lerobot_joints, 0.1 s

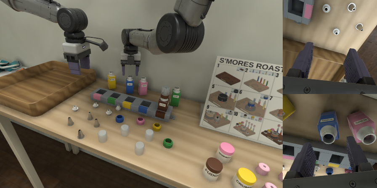R joints 5 -8 -45 74 -2 -84 22, 317 75 124, 0 0 -100, 40 -92 0, 56. L joints 10 52 -90 128 10 -77 4, 104 200 195, 0 0 -100, -99 -12 0, 56. Torso joints 728. Base. Camera -349 -199 422, 82 25 -51, 33 -94 6
{"right_j1.pos": 5.3, "right_j2.pos": -8.4, "right_j3.pos": -45.3, "right_j4.pos": 74.3, "right_j5.pos": -2.1, "right_j6.pos": -83.9, "right_j7.pos": 22.3, "right_grip.pos": 60, "left_j1.pos": 10.3, "left_j2.pos": 51.6, "left_j3.pos": -90.1, "left_j4.pos": 128.1, "left_j5.pos": 10.4, "left_j6.pos": -77.0, "left_j7.pos": 4.5, "left_grip.pos": 60, "t1.pos": 727.6, "forward.pos": 0.0, "left.pos": 0.0, "turn_left.pos": 0.0}

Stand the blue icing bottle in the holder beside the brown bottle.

{"right_j1.pos": 5.7, "right_j2.pos": -9.3, "right_j3.pos": -44.8, "right_j4.pos": 71.7, "right_j5.pos": -2.6, "right_j6.pos": -82.4, "right_j7.pos": 23.7, "right_grip.pos": 60, "left_j1.pos": 10.3, "left_j2.pos": 51.6, "left_j3.pos": -90.1, "left_j4.pos": 128.1, "left_j5.pos": 10.4, "left_j6.pos": -76.9, "left_j7.pos": 4.5, "left_grip.pos": 60, "t1.pos": 727.6, "forward.pos": 0.0, "left.pos": -0.2, "turn_left.pos": 0.0}
